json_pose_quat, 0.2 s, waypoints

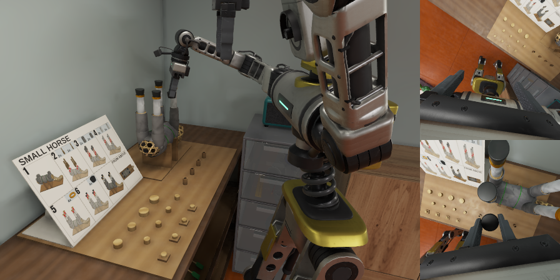R 420 -449 360, 24 4 -97, 16 -99 0, 35. L 274 56 582, 0 0 -100, 0 -100 0, 110. Base. Camera 333 674 648, -6 -92 -40, -100 5 3
{"right": {"position": [0.420, -0.449, 0.360], "rotation": [0.010, -0.989, -0.080, -0.121], "gripper": 0.035}, "left": {"position": [0.274, 0.056, 0.582], "rotation": [0.001, 1.000, 0.000, 0.000], "gripper": 0.110}, "base": [0.000, 0.000, 0.000]}

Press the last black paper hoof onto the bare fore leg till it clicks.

{"right": {"position": [0.417, -0.499, 0.377], "rotation": [0.005, -0.992, -0.034, -0.122], "gripper": 0.032}}
